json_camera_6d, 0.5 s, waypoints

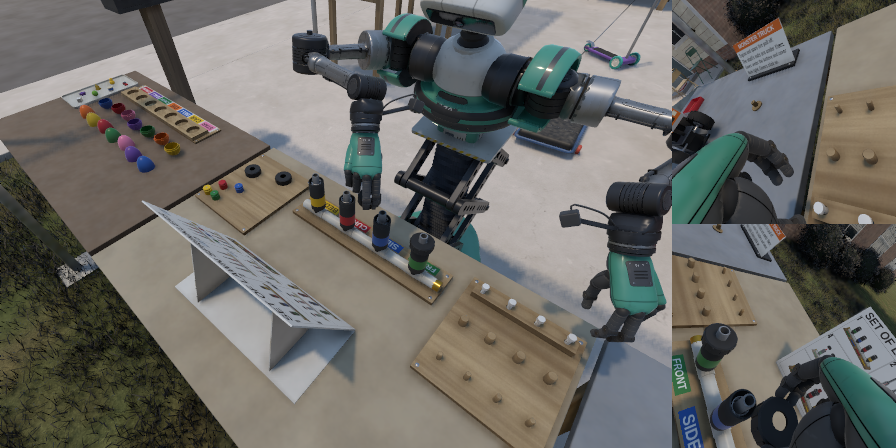R 76 -65 755, 2 67 74, -6 74 -67, 48, tips 16 14 124, 24 77 125, 6 76 125, -10 42 60, -22 40 55. L 465 168 604, 4 67 74, 4 -74 67, 39, tips 15 -20 125, 24 -73 125, 6 -73 125, -10 -40 66, -21 -39 59. Base. Camera 699, -3 -68 -73
{"right": {"position": [0.076, -0.065, 0.755], "rotation": [0.998, 0.030, -0.060, -0.062, 0.739, -0.671], "gripper": 0.048, "thumb": [0.016, 0.014, 0.124], "index": [0.024, 0.077, 0.125], "middle": [0.006, 0.076, 0.125], "ring": [-0.010, 0.042, 0.060], "little": [-0.022, 0.040, 0.055]}, "left": {"position": [0.465, 0.168, 0.604], "rotation": [-0.999, 0.000, 0.053, 0.036, -0.740, 0.672], "gripper": 0.039, "thumb": [0.015, -0.020, 0.125], "index": [0.024, -0.073, 0.125], "middle": [0.006, -0.073, 0.125], "ring": [-0.010, -0.040, 0.066], "little": [-0.021, -0.039, 0.059]}, "base": [0.000, 0.000, 0.000]}

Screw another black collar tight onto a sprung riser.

{"right": {"position": [0.106, -0.047, 0.745], "rotation": [1.000, -0.027, -0.009, 0.014, 0.736, -0.677], "gripper": 0.034, "thumb": [0.015, 0.019, 0.125], "index": [0.023, 0.074, 0.125], "middle": [0.006, 0.073, 0.125], "ring": [-0.010, 0.041, 0.060], "little": [-0.021, 0.041, 0.055]}, "left": {"position": [0.466, 0.168, 0.604], "rotation": [-0.999, 0.000, 0.053, 0.036, -0.740, 0.672], "gripper": 0.039, "thumb": [0.015, -0.019, 0.125], "index": [0.024, -0.073, 0.126], "middle": [0.006, -0.073, 0.125], "ring": [-0.010, -0.040, 0.065], "little": [-0.021, -0.039, 0.059]}, "base": [0.000, 0.000, 0.000]}
